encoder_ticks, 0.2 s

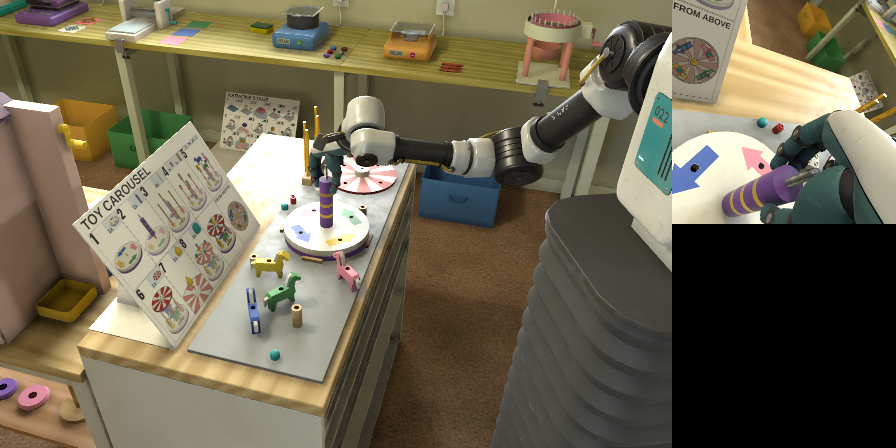R joints 10 34 92 4 -80 56, 457 -515 949, 0 0 -100, 56 -83 0, 27, tips 15 25 125, 24 67 125, 7 67 125, -10 40 66, -21 39 60. Torso joints 449. Base. Camera 560 622 1652, -9 -81 -58, -99 11 0
2167,2437,3089,2090,1132,2687,27,15,25,125,24,67,125,7,67,125,-10,40,66,-21,39,60,449,0,0,2048

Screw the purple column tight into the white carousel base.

2264,2352,2989,1931,997,2876,24,15,23,124,24,62,125,7,62,125,-10,40,66,-21,39,60,449,0,0,2048
